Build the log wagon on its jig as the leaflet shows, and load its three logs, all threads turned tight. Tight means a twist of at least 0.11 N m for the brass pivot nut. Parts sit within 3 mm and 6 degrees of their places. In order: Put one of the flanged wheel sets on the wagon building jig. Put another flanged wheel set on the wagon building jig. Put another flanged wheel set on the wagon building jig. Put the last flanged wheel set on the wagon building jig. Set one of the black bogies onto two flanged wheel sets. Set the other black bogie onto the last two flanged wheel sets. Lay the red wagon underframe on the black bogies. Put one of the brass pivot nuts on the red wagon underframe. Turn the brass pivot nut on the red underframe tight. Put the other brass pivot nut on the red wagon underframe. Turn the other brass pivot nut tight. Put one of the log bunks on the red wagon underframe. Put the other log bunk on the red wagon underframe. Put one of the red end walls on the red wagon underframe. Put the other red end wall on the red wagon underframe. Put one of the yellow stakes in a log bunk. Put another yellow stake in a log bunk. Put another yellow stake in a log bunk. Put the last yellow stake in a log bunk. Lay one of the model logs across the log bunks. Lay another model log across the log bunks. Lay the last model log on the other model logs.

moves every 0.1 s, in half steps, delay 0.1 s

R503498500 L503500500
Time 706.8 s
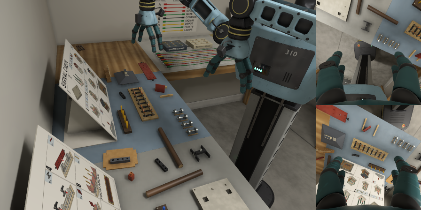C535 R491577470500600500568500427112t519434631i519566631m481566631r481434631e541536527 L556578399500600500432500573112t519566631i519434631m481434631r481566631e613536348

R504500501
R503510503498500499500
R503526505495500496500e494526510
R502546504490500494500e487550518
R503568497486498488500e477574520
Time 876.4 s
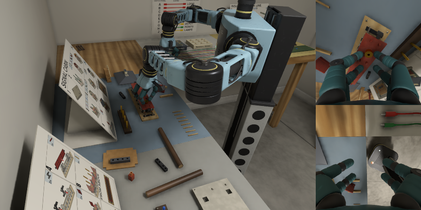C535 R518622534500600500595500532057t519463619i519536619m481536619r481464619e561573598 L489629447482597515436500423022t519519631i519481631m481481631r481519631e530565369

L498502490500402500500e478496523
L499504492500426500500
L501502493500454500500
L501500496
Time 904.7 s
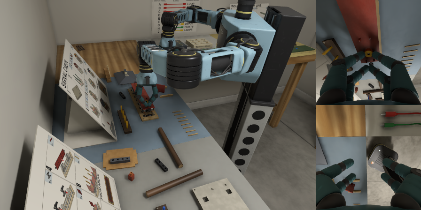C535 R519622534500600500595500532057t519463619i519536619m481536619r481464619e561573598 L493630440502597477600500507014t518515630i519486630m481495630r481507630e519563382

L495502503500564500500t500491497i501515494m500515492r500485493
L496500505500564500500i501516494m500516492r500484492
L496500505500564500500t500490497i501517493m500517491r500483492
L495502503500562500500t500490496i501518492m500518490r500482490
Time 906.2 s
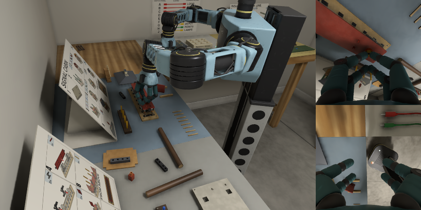C535 R519622535500600500595500532057t519463619i519536619m481536619r481464619e561573598 L490629441487597481581500442002t519510628i519492628m481495631r481506631e521562380

L504502498t500509503i500489503m500486501r500513501
L504500498502488501500t500511503i500488503
L504500495504468501500t500510503i500487504
L507500495506442500500t500503501i500487504r500503500
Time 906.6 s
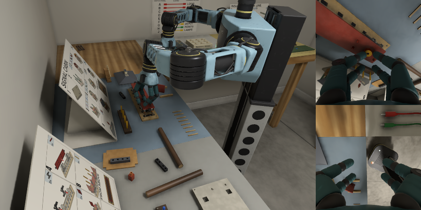C535 R519622534500600500595500532057t519463619i519536619m481536619r481464619e561573598 L490629441487597481583500444017t518519631i519486629m481483631r481517631e521562380

L511498494508418499500t500499500i500494502
L515498495510400498500i500501500
L517500493511392499500i500503499e505502494
L515500497510390501500
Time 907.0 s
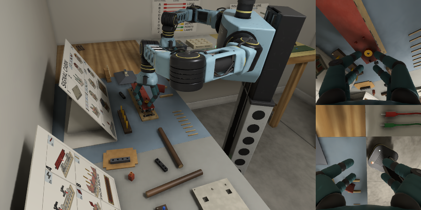C535 R518622534500600500595500532057t519463619i519536619m481536619r481464619e561573598 L492629440497598482599501486025t518519631i519478632m481481632r481519631e521563379

L516500500507388501500
L516498503504388501500
L516498506502388501500i500501500
L515498507500396500500
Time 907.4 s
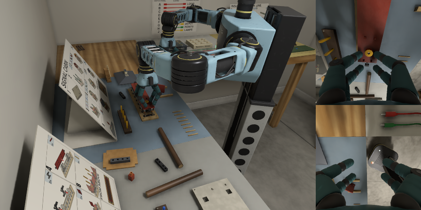C535 R518622534500600500595500532057t519463619i519536619m481536619r481464619e561573598 L495629440506599487589500546023t518519631i519480631m481481632r481519631e522563378

L512500508500410500500
L509500505500434500500
L506500502500462500500
hold
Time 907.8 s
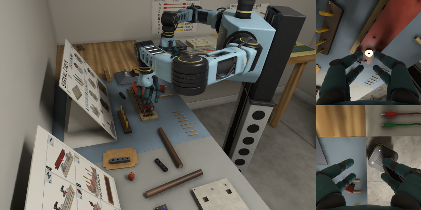C535 R518622534500600500595500532057t519463619i519536619m481536619r481464619e561573598 L496629441512599491558500582023t518519631i519481631m481481632r481519631e522564377

hold
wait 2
L502498501t500494500i500505500m500506500r500495500
L500496503501502498500
L502498501501512498500t500494500i500505500m500506500r500495500
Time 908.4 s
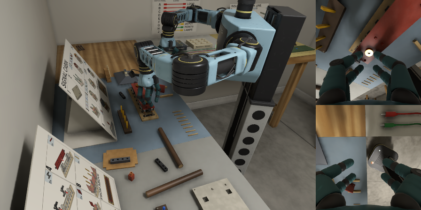C535 R518622534500600500595500532057t519463619i519536619m481536619r481464619e561573598 L496629441512599492554500584021t518518631i519481631m481482632r481518631e522564377

L498500499500522500500t500499500i500505500m500507500r500495500e497492503
L498502496500534500500i500505500m500506500r500495500
L497504495500542500500i500501500m500507500r500495500
L498504496500548500500i500499500m500506500r500495500
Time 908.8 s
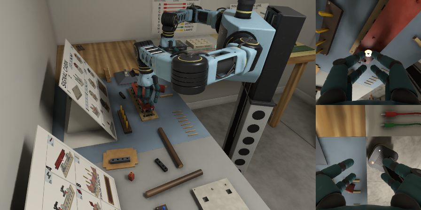C535 R519622534500600500595500532057t519463619i519536619m481536619r481464619e561573598 L496629441511599491564500577012t519514632i519487632m481490632r481512631e522563378

L498506496500550500500m500505499r500495500
L497506495500550500500r500495500
L497504495500550500500t500495498i500508497m500506497r500495497
L497502495500550500500t500493498i500512496m500510496r500492496
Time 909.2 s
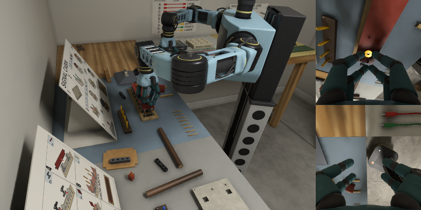C535 R518622534500600500595500532057t519463619i519536619m481536619r481464619e561573598 L495629441509599488581500559015t519515632i519484632m481494632r481508632e522564378

L497502495500550500500t500492497i500513495m500510495r500492495
L495502496500550500500t500494498i500511496r500493497
L495502496500548500500
L495502496500542500500m500508496
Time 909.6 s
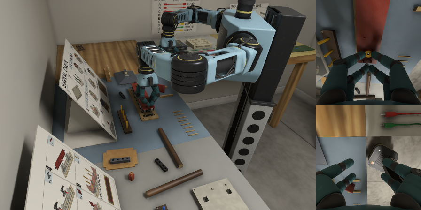C535 R519622534500600500595500532057t519463619i519536619m481536619r481464619e561573598 L494630440505599487594500535011t519513631i519486631m481496631r481508631e522564378

L497502497500536500500
hold
hold
L501504498
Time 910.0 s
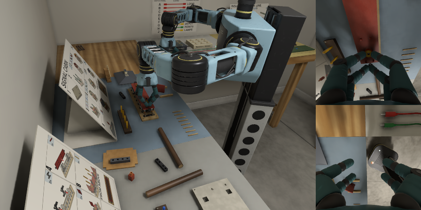C535 R519622535500600500595500532057t519463619i519536619m481536619r481464619e561573598 L493629440502599486599500514009t519512631i519488630m481496631r481508631e522564378

L501504498497502500500
Lt500495498i500508497m500510495r500491495
Lt500495498i500507497m500511494r500489495
Lt500494498i500509497m500512494r500488494
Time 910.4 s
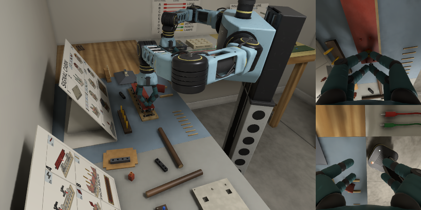C535 R519622535500600500595500532057t519463619i519536619m481536619r481464619e561573598 L493629440501599486599500512003t519510630i519491629m481496631r481508631e522564378

L503506497500506500500i500510496m500513493r500487494
L501508496498516499500t500493497i500511495m500514492r500486493
L498508496498530499500i500512494m500516491r500485492
L497508495498540499500t500492497i500514494m500517491r500484492e500496500
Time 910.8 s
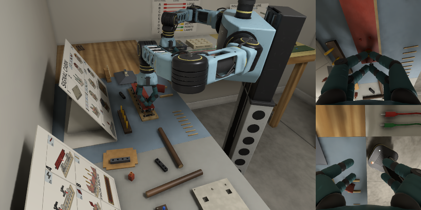C535 R519622535500600500595500532057t519463619i519536619m481536619r481464619e561573598 L493629440501599486600501509002t519510629i519491629m481496631r481507630e522564378

L495508496498548499500t499491496i500515493m500518490r500482491
L495508496498550499500
L494508498498552499500t499490495i500517491m500520488r500480489
L496508499498552499500t499489495i500518491m500521487r500479488
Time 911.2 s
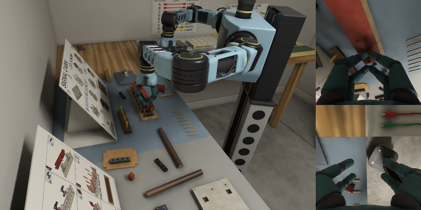C535 R519622535500600500595500532057t519463619i519536619m481536619r481464619e561573598 L492629440498599486599500486002t519509629i519491629m481496630r481507630e522563378

L496508499498548499500
L497508497498542499500
L498508499500530500500
hold
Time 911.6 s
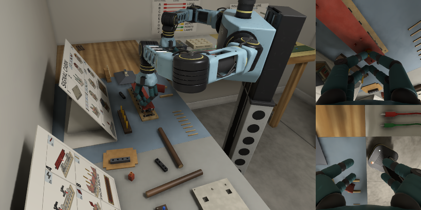C535 R519622535500600500595500532057t519463619i519536619m481536619r481464619e561573598 L491629440494599487592500460002t519510629i519491629m481497630r481507630e522563377

hold
L503508497497504500500
hold
hold
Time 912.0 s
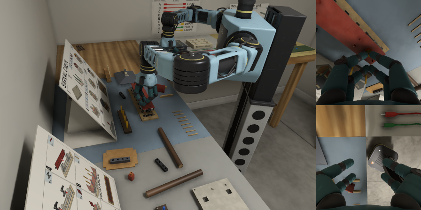C535 R519622535500600500595500532057t519463619i519536619m481536619r481464619e561573598 L490629440493599488589500454002t519509629i519491629m481497630r481507630e523563377

L503504497m500520488r500480489
L503500497t499494498i500512495m500512493r500487493
L503498497t499503500i500499499m500496498r500502498
L503496497t499510502i500490502m500485501r500512501
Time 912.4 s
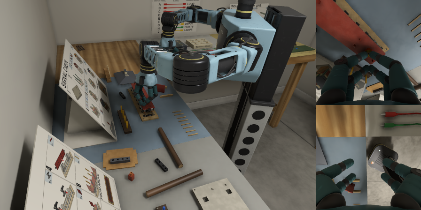C535 R519622535500600500595500532057t519463619i519536619m481536619r481464619e561573598 L490629440493599487589500454002t519509629i519491629m481496630r481507630e523563377

L503488497t499511502i500488502m500485501r500513501
L500480500t500510502r500510501
L487474515499504502500t500515501i500482501m500482501r500517501
L471472533499508502500t500521500i500477500m500477500r500523500
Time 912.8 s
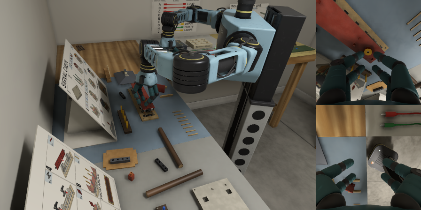C535 R518622534500600500595500532057t519463619i519536619m481536619r481464619e561573598 L491628440493599486588500453022t518520631i519482631m481483631r481518631e523562377

L450474557493518505500i500481500r500520500
L430480577488530508500e444478592
L416490594484542513500
L407500605481548516500
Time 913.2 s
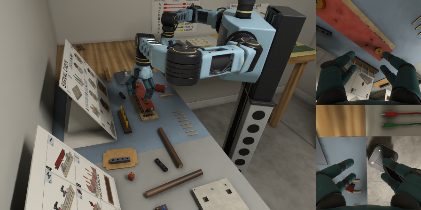C535 R518622534500600500595500532057t519463619i519536619m481536619r481464619e561573598 L484624447491598484584499446062t518539631i519461631m481462631r481538631e517560385

L404514608481552518500
L407530605483554520500m500499500
L419546591486550519500
L434560573489544519500
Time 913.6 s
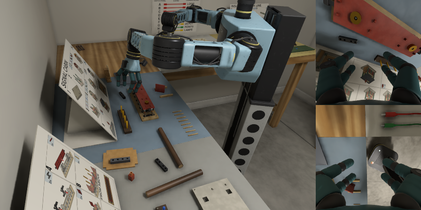C535 R518622535500600500595500532057t519463619i519536619m481536619r481464619e561573598 L468625464478595478567498426065t518540631i519460631m481460631r481540631e509559406

L457562547494532516500
L476556527498522511500
L489538509
hold
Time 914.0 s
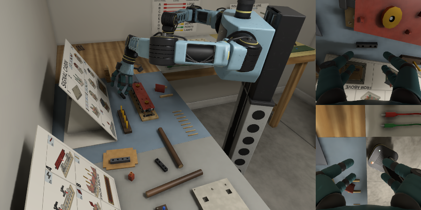C535 R518622535500600500595500532057t519463619i519536619m481536619r481464619e561573598 L459634474467592478551498414065t518540631i519460631m481460631r481540631e507564417

hold
hold
hold
hold
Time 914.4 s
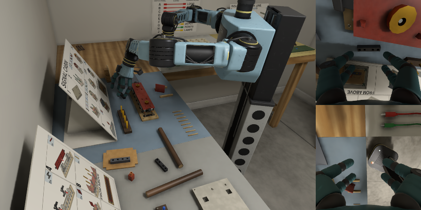C535 R518622535500600500595500532057t519463619i519536619m481536619r481464619e561573598 L458637474465591480549499413065t518540631i519460631m481460631r481540631e507565417

hold
hold
L503498497
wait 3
L501508498500498500500
L501516498
L503524497502498501500
L503524497
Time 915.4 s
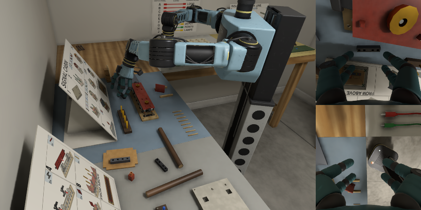C535 R518622535500600500595500532057t519463619i519536619m481536619r481464619e561573598 L458638474465591479550499413065t518540631i519460631m481460631r481540631e507566418

hold
hold
hold
Lt500495500i500505500m500505500r500495500
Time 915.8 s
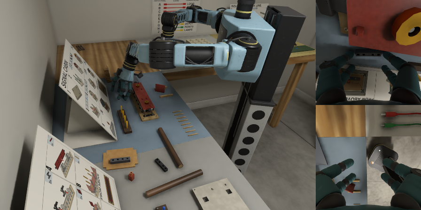C535 R519622535500600500595500532057t519463619i519536619m481536619r481464619e561573598 L458641474465591480550500413065t518540631i519460631m481460631r481540631e507567418

hold
L501500498t500495500m500505500r500495500
Lt500495500i500505500m500505500r500495500
Lt500495500i500505500m500505500r500495500
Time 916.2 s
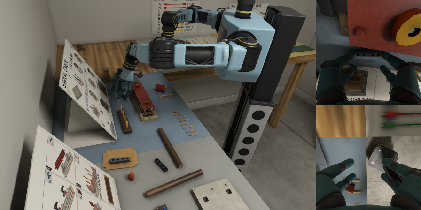C535 R518622535500600500595500532057t519463619i519536619m481536619r481464619e561573598 L458641474465591480550500413057t518535631i519463631m481464631r481536631e507567418

Lt500495500i500505500m500505500r500495500
Lt500501500i500501500m500505500r500495500
Lt500501500m500505500r500495500
Lm500505500r500495500
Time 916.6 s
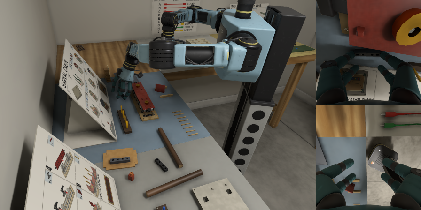C535 R519622535500600500595500532057t519463619i519536619m481536619r481464619e561573598 L458641474465591480550500413054t518533631i519463631m481470631r481531631e507567418

Lm500505500r500495500
Lm500506500r500495500
Lm500506500r500495500
Lm500506500r500495500
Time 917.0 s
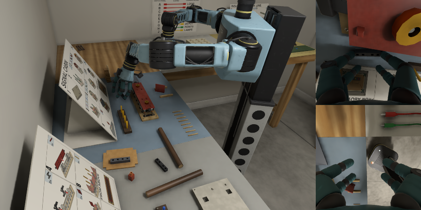C535 R519622535500600500595500532057t519463619i519536619m481536619r481464619e561573598 L458641474465591480550500413055t518534631i519463631m481475631r481525631e507567418

Lm500506500r500495500
Lm500506500r500495500
Lm500506500r500495500
Lm500506500r500495500
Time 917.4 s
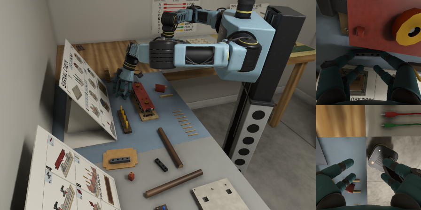C535 R519622535500600500595500532057t519463619i519536619m481536619r481464619e561573598 L458641474465591480550500413055t518534631i519463631m481482631r481520631e507567418

Lm500506500r500495500
Lm500506500r500495500
Lm500506500r500495500
Lm500506500r500495500
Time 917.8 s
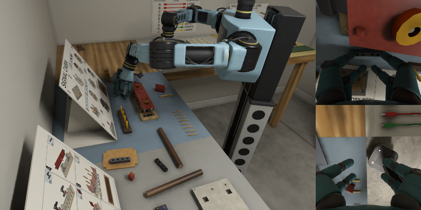C535 R519622535500600500595500532057t519463619i519536619m481536619r481464619e561573598 L458641474465591480550500413055t518534631i519463631m481489631r481514631e507567418

Lm500506500r500495500
Lr500495500
Lr500495500
Lr500495500
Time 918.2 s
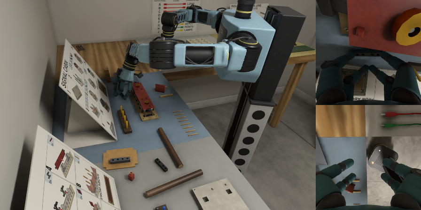C535 R519622535500600500595500532057t519463619i519536619m481536619r481464619e561573598 L458641474465591480550500413055t518534631i519463631m481494632r481509631e507567418

Lt500496500i500506500m500507497r500495498
Lt500492498i500513498m500513493r500490494
Lt500488498i500519497m500518490r500485491
hold
Li500517497m500515492r500486493
Lt500489498i500519496m500517491r500485492
hold
Li500519497
Lt500491499i500516498m500514493r500487494
